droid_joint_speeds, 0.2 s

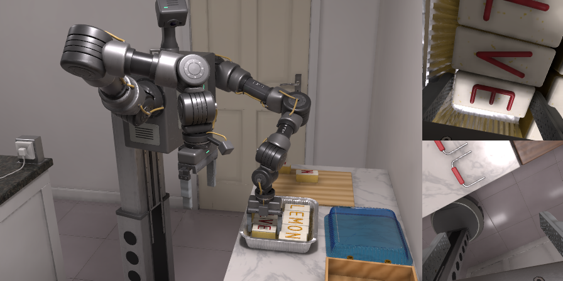R joints -21 128 20 114 -69 29 133, 412 -481 420, 0 0 -100, 0 -100 0, 110. L joints 75 -3 -116 92 -65 -16 109, 393 6 41, -1 0 -100, 97 25 -1, 92. Torso joints 912. Base. Camera 910 -1368 932, -43 83 -35, 89 45 -3

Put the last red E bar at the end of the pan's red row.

[0.00, 0.00, 0.00, 0.00, 0.00, 0.00, 0.00, 0.00, 0.00, 0.00, 0.00, -0.01, 0.00, 0.00, -0.01, 0.13, 0.000, 0.000, 0.000, 0.00]
